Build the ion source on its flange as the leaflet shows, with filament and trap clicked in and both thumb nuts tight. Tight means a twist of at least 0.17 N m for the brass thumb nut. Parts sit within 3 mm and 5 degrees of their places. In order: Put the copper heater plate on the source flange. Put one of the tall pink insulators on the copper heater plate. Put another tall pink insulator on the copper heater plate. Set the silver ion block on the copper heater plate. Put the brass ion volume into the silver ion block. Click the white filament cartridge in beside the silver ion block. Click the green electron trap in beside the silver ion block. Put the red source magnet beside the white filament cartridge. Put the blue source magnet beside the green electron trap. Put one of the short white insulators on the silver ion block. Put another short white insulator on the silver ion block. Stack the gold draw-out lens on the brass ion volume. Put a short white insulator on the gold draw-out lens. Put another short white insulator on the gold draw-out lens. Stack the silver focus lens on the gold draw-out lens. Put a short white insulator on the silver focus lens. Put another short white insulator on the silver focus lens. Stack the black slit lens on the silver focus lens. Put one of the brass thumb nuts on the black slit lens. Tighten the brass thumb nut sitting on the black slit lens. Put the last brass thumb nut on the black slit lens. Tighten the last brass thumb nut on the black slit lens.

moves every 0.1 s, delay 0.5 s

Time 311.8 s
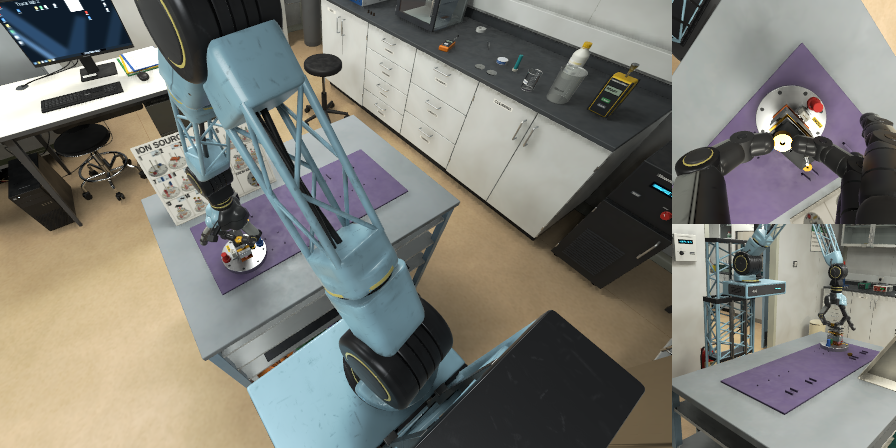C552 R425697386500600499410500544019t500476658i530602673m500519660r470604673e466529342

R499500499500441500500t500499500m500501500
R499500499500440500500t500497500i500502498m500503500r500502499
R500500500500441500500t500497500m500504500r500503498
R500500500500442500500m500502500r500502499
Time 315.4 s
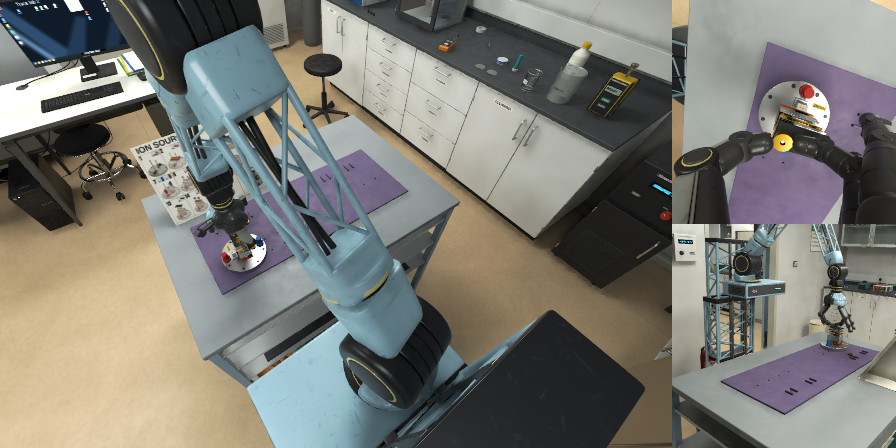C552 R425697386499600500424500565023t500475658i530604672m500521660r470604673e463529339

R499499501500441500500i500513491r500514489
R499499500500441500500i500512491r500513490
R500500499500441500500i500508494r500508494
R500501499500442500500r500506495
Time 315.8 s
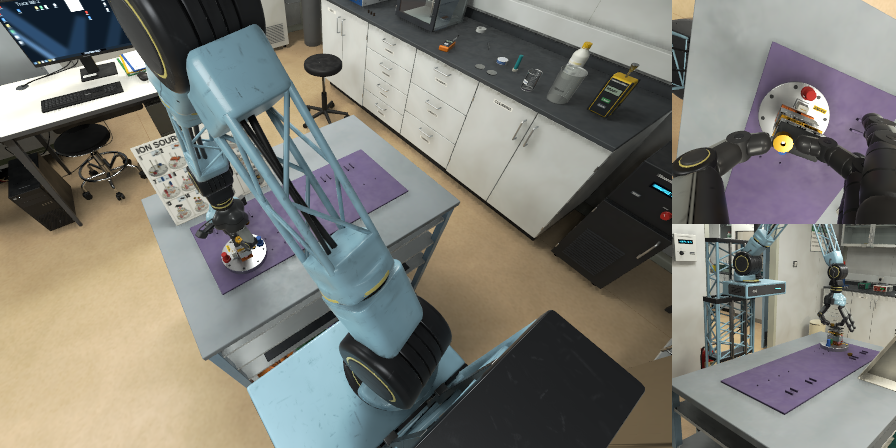C552 R425697386500600500412500547028t500472658i530608670m500524660r470606671e466529341

R500500499500442500500i500503497r500505496
R500500499500442500500r500505496
R501500499499441500500r500505496e520504520
R501500499499442500500i500501499r500505495
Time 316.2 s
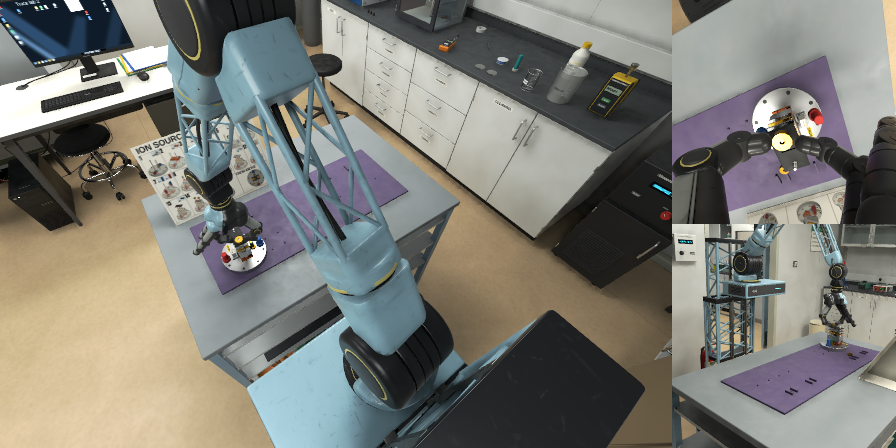C552 R425697386500600500406500467027t500473658i530621660m500524660r470615665e473529349

R500500500499443501500
R500500499500456501500t500504500m500497500r500503497
R501500500500476500500t500505500m500495500
Rt500501500m500499500
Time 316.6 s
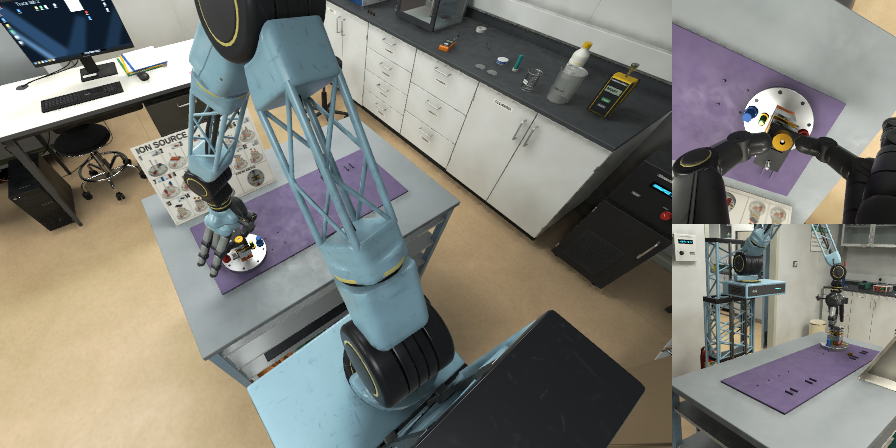C552 R425697385500600500461500408027t500473658i530624657m500524660r470621661e481531357

R499500500500501500500t500501499i500498502m500498499r500498502
R500500500500514500500t500503498i500493506m500495497r500493506
R500500500500534500500t500505497i500493506m500492496r500493506
R499500500500551500500i500492506r500492506
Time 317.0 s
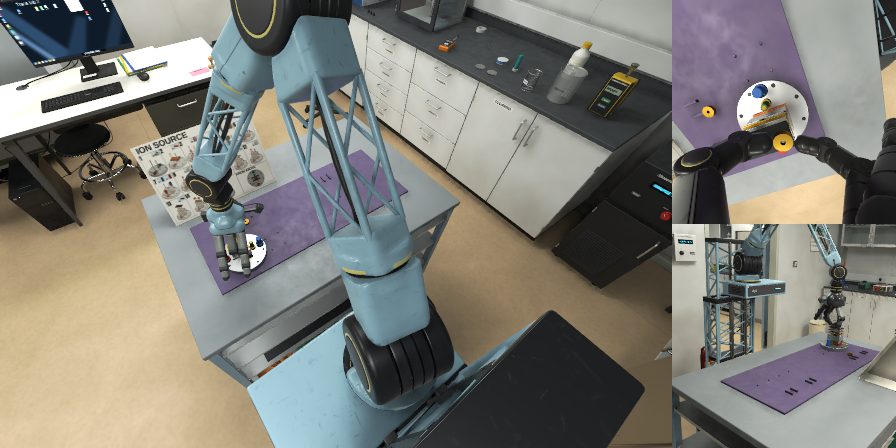C552 R425697385500600500521500402022t500476658i530624657m500521660r470624657e487533362

R499499501500558500500t500506498i500492506m500492497r500492506
R500499501500559500500i500492506r500492506
R500499501500558500500t500506498i500492505r500492505
R500499500501558500500t500506498i500492505m500492497r500492505
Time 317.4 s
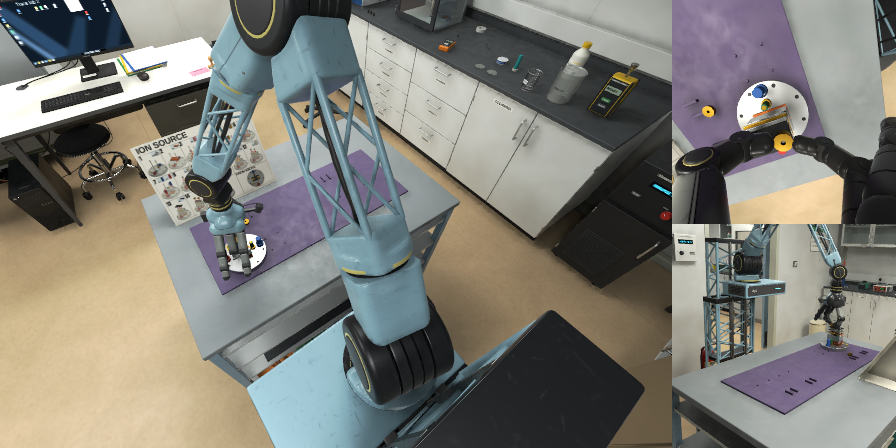C552 R425697385500600500502500400020t500476657i530619662m500519659r470619661e485533361

R500500500501559499500i500492505r500492505
R500500500500559499500i500492505r500492505
R500500501500558500500i500493504r500492504e479499479
R500500500500558500500t500505498i500496502m500493497r500495502
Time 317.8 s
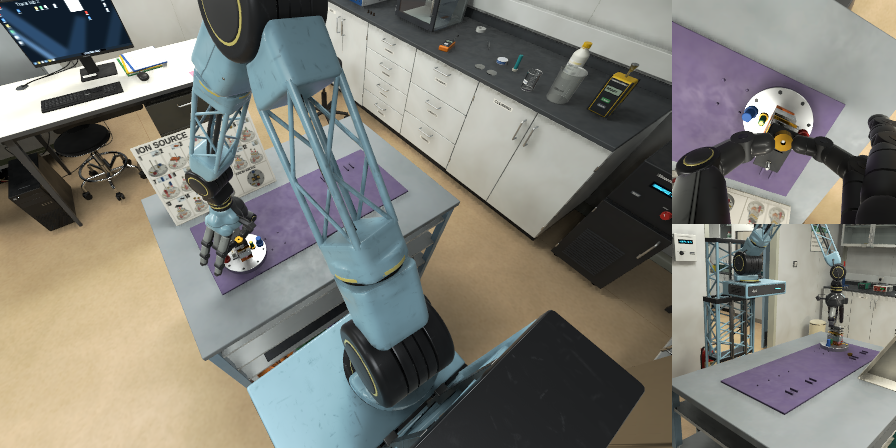C552 R425697386500600499428499431019t500477657i530610668m500519659r470610668e478530353

R500500499500558500500m500494497r500497501
R500500500500548500500t500503499m500496499
R500500500500527500500t500501500i500501499m500499500r500502499
R500500499500498499500t500499500m500501500
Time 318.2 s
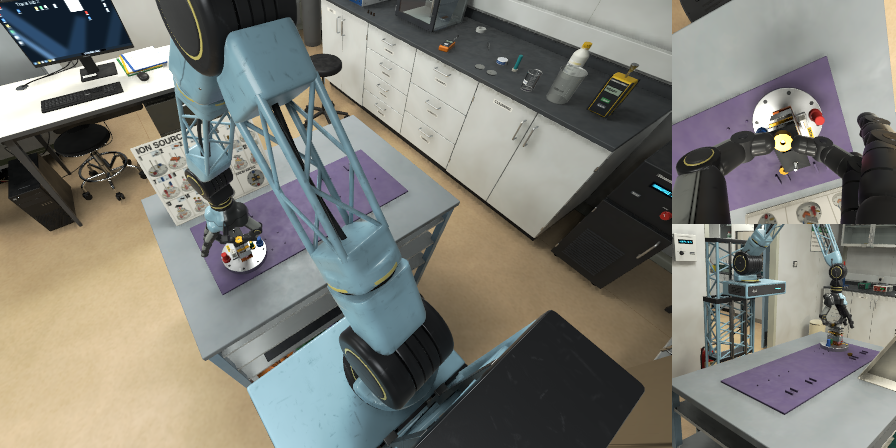C552 R425697386500600500400500507018t500477658i530600674m500519659r470600674e470529345

R499500500500468499500
R499500500500448500500t500499499i500501500m500501499r500501500
R500500500500441500500t500499500
R500500500500440500500t500498499m500503500
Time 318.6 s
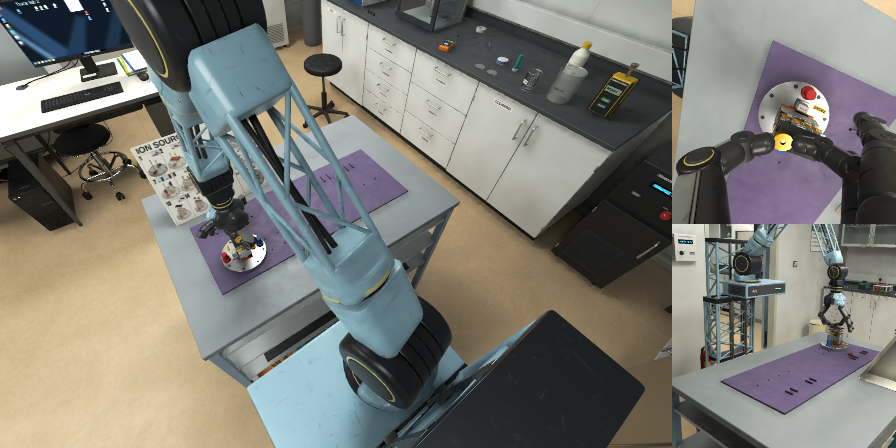C552 R425697386499600500425500566019t500477658i530599675m500519660r470597675e464529339

R499500500500440500500t500498499
R500500500500441500500
R501500499499441500500t500499500
R501500499499441500500t500500501i500506497r500506497e519504520
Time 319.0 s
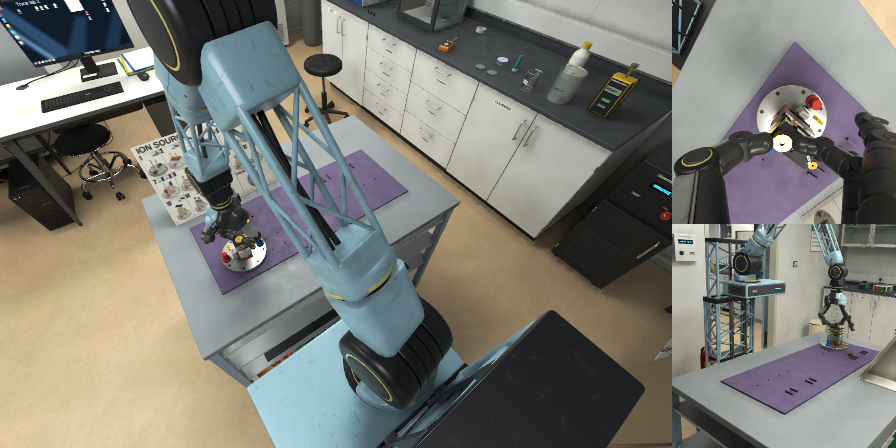C552 R425697386500600500401500513023t500475658i530600674m500521659r470600674e469529344

R500500499499442501500i500514491m500501500r500515491
R500500499500442501500t500501500i500518488r500519488
R501500499500443500500i500516488r500516488
R501500500500452500500t500504500i500512490m500497501r500511490
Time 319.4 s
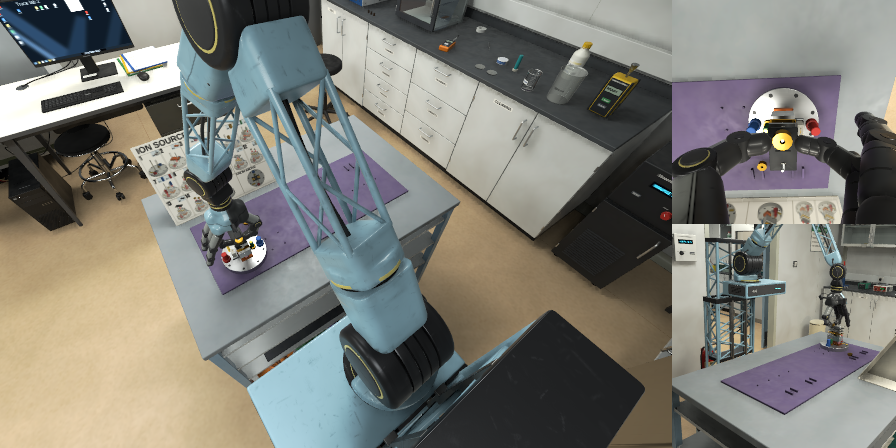C552 R425697386500600500424500435027t500473657i530600674m500523660r470600674e477530352

R500501500500472500500t500505500m500495500
R500500500500490500500t500505500
Rt500501499i500503497m500498498r500505495
R500500500500510500500t500503498i500500499m500496497r500502498
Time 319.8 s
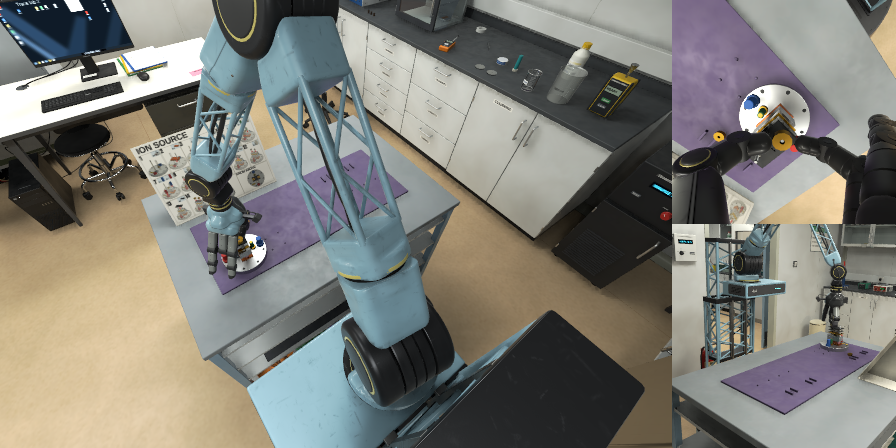C552 R425697385500600500496500400027t500473658i530619662m500524660r470618663e485532360

R500500500500530500500t500505497i500496503m500493496r500498502
R499500500500548500500i500494505r500495504
R499499500500557500500t500506498i500495504m500492497r500494504
R500499501500559500500i500496502r500494504
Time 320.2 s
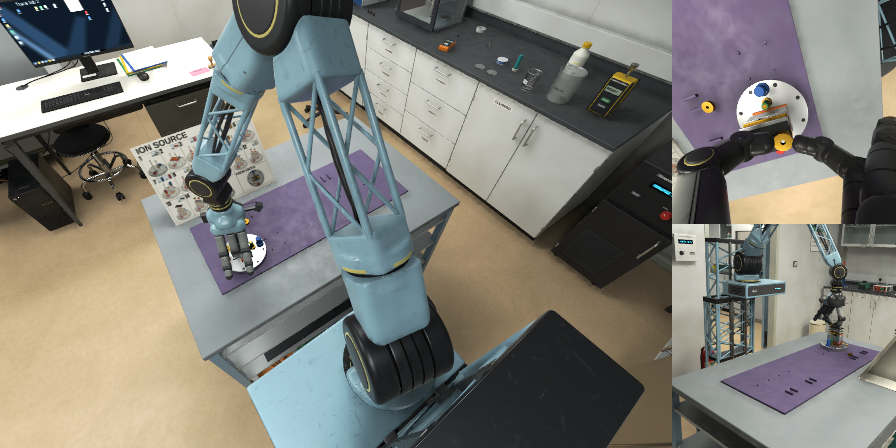C552 R425697385500600500522500402020t500476658i530621661m500520660r470619662e488533363

R500499501500559500500i500497502r500494504
R499500500501559500500i500497502m500492497r500493504
R499500500501559500500i500494504r500493504
R500500500500558500500i500496503r500495503
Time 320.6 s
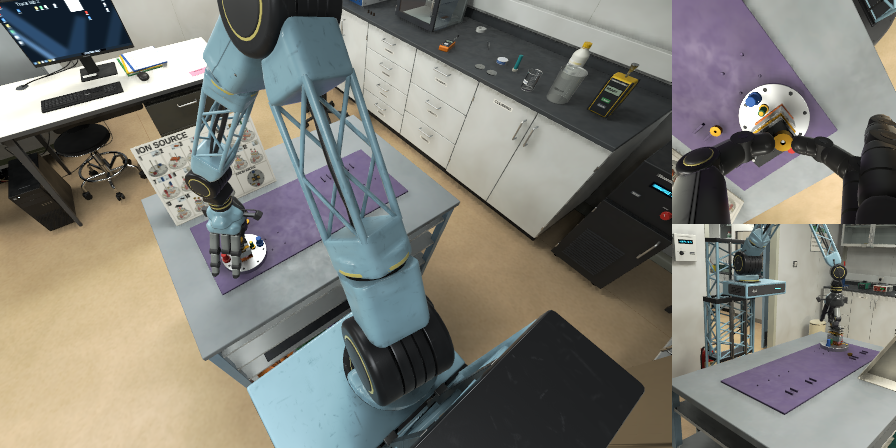C552 R425697386500600500466500406018t500477657i530612667m500519659r470613667e482532358

R500500500500558500500i500498501m500494498r500494503
R500500500500559499500t500505498e477499477
R500500500500559499500i500501499
R500500500500552500500t500503499i500501500m500496499
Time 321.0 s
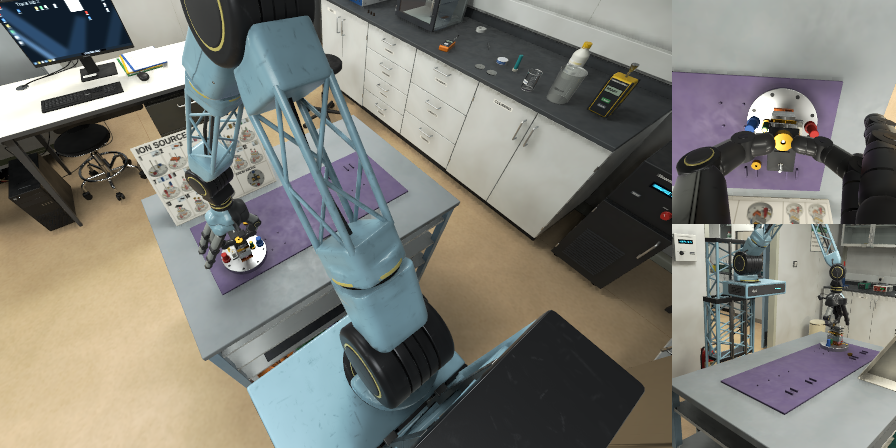C552 R424697386500600500407500462018t500477658i530608670m500518659r470605672e474530350

R500500500500531500500t500501500m500499500r500501499
Rt500499500i500499501m500501500r500502499
hold
Rt500499499m500501499
